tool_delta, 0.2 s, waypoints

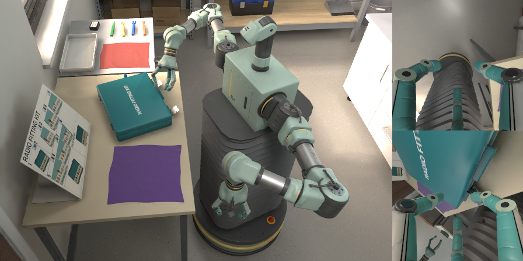R -137 1132 1338, -19 77 -61, 94 33 12, 53, tips 0 -35 147, 30 17 147, -30 17 146. L 135 1085 649, 0 100 0, -94 0 -35, 64, tips 0 40 147, 34 -20 147, -34 -20 147. Base. Camera 1259, 1 73 68, 100 -2 0

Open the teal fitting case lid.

R503501505500500500510t500492500i506504499m493504500 L500500500500500500501t500500500i500500500m500500500 B500500500
